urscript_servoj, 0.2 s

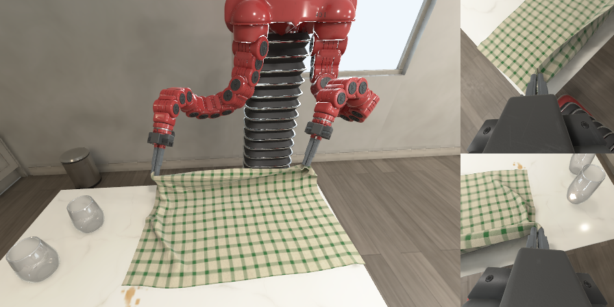R joints 43 10 26 28 67 -30 -3, 527 -550 111, 63 -19 -75, -29 -96 0, 2. L joints -9 10 29 36 81 -34 27, 538 -17 130, 44 -36 -82, -64 -77 -1, 2. Torso joints 760. Camera 1119 -306 582, -82 3 -57, 5 100 -2
servoj([0.7465, 0.1745, 0.4463, 0.4848, 1.1643, -0.5252, -0.0482]) # right
rq_move(247) # right
servoj([-0.1609, 0.1760, 0.5111, 0.6316, 1.4089, -0.5907, 0.4761]) # left
rq_move(248) # left
set_torso([0.760])

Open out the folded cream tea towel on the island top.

servoj([0.8039, 0.1455, 0.4854, 0.5122, 1.1825, -0.5475, 0.0845]) # right
rq_move(255) # right
servoj([-0.2119, 0.1508, 0.5217, 0.6357, 1.4492, -0.6159, 0.4610]) # left
rq_move(255) # left
